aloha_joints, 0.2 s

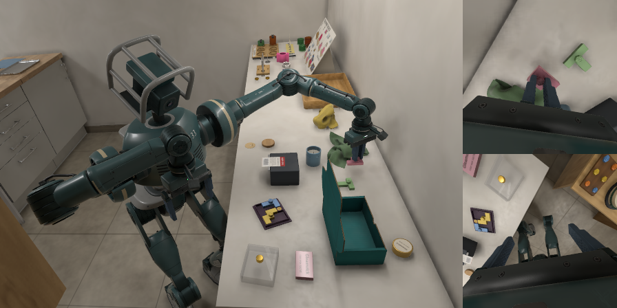R joints 125 34 -90 108 -56 99 -103, 352 -103 244, 0 0 -100, 0 -100 0, 110. L joints -40 111 26 72 111 -80 -24, 435 577 72, 1 0 -100, -27 -96 -1, 15. Torso joints 266. Base. Camera 952 -368 851, -67 46 -58, 63 77 -11
[-0.699, 1.944, 0.451, 1.248, 1.931, -1.393, -0.423, 0.14, 2.179, 0.596, -1.570, 1.891, -0.979, 1.727, -1.798, 1.00, 0.266, 0.000, 0.000, 0.000]

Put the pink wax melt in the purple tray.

[-0.518, 1.930, 0.428, 1.442, 1.888, -1.497, -0.203, 0.10, 2.179, 0.596, -1.570, 1.891, -0.979, 1.727, -1.798, 1.00, 0.266, 0.000, 0.000, 0.000]
